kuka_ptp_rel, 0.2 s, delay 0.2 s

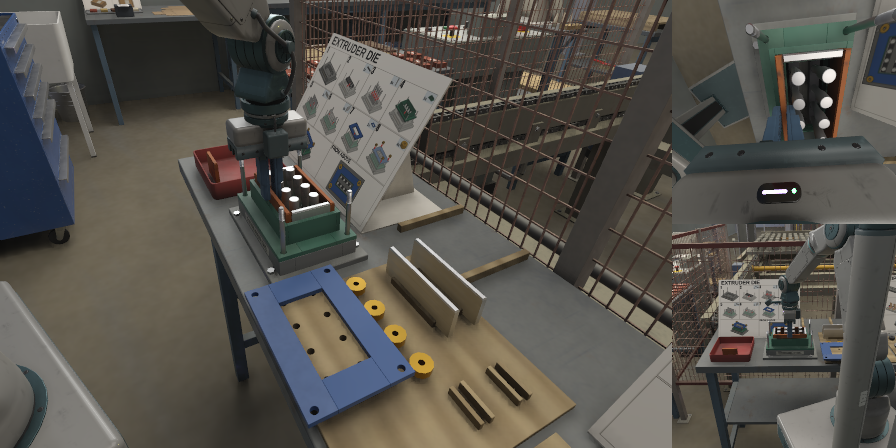R joints 9 22 16 111 -7 48 122, 514 35 95, -1 0 -100, 93 -37 -1, 8. Torso joints 504. Base. Camera 143 -404 427, 64 51 -57, 64 -76 3

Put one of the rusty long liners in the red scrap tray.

PTP_REL {A1 0.13, A2 -2.13, A3 0.07, A4 -2.03, A5 0.96, A6 4.03, A7 -0.80}
GRIP(0.3)
